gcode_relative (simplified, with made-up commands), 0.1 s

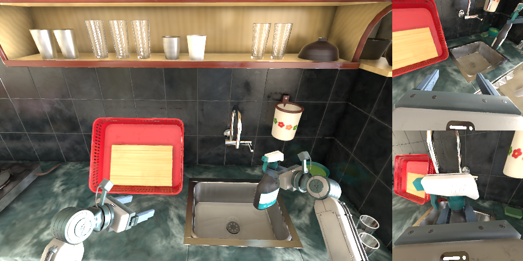R 769 -268 445, 82 45 -34, 48 -88 -1, 30. L 588 201 432, 71 -46 -53, -54 -84 1, 92. Head 2 29. Camera 147 2 960, 87 3 -49, 3 -100 0

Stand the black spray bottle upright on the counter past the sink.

T1 G91 G1 X-0.4 Y-23.8 Z-4.4 A0.3 B0.1 C-1.1 S23.7
T2 G91 G1 X-2.4 Y4.3 Z0.5 A0.2 B0.3 C0.5 S91.6
